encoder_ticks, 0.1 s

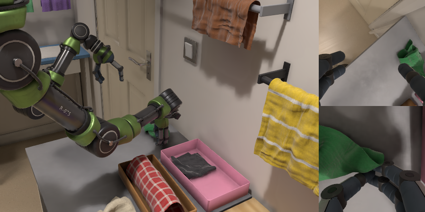R joints -21 31 62 36 -75 112, 621 54 29, 0 0 -100, -10 -100 0, 0, tips 0 -4 145, 12 5 147, -12 -2 146. L joints 26 11 123 44 -99 127, 533 338 223, 26 0 -97, 68 -71 18, 79, tips 0 49 145, 12 -48 146, -12 -47 147. Torso joints 636. Base. Camera 46 -898 796, 45 76 -47, 86 -50 2
1809,2398,2752,2461,1194,3328,0,0,-4,145,12,5,147,-12,-2,146,2341,2172,3447,2548,921,3488,79,0,49,145,12,-48,146,-12,-47,147,636,0,0,2048

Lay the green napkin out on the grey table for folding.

1805,2390,2797,2455,1169,3366,0,0,21,129,12,-18,135,-12,-20,134,2341,2172,3447,2548,921,3488,79,0,49,145,12,-48,146,-12,-48,147,636,0,0,2048
